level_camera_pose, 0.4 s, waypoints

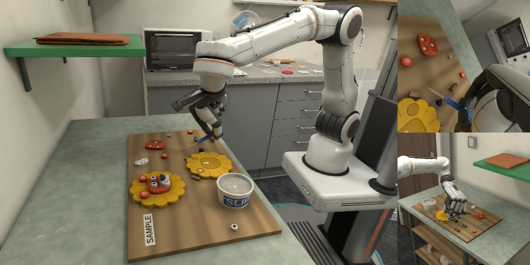R 54 330 683, 37 92 16, -45 3 89, 0, tips 24 52 154, 26 80 157, 9 63 92, -15 60 82, -31 59 74. Base. Camera 391, 2 43 90, 100 -4 0
R514582421537592516455503589000t500500500i500500500m500500500r500500500l500500500 B500500500

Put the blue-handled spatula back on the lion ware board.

R515579417547581536439501579000t501507497i501493497m500501497r500501498l501501498
